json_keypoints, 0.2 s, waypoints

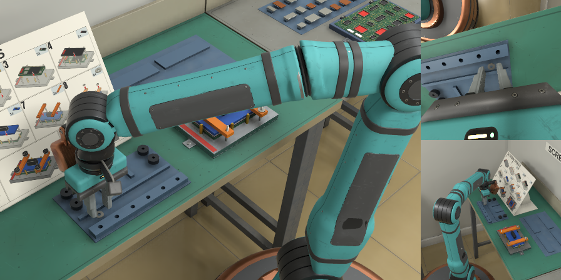R 305 399 30, 0 0 -100, -14 99 0, 26. Camera -451 742 984, 57 -46 -68, -58 -81 6
{"arm": {"points": [305.2, 399.5, 150.1, 308.2, 376.7, 30.1, 301.6, 422.2, 30.0]}}

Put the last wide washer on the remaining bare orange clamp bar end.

{"arm": {"points": [304.3, 399.1, 141.4, 307.2, 376.2, 21.4, 300.6, 421.7, 21.4]}}
